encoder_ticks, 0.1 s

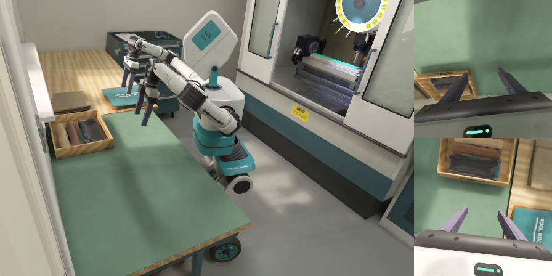R joints 120 55 -90 95 -77 99 26, 491 -289 221, 25 7 -97, 27 -96 0, 90. L joints 134 28 -100 104 115 -86 89, 429 79 222, 28 -3 -96, -25 96 -11, 91. Torso joints 228. Base. Camera 472 1283 837, -26 -82 -51, -96 25 8
3412,2677,1028,3130,1175,3179,2346,90,3569,2368,911,3234,3352,1072,3063,91,228,0,0,2048

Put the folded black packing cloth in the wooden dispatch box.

done
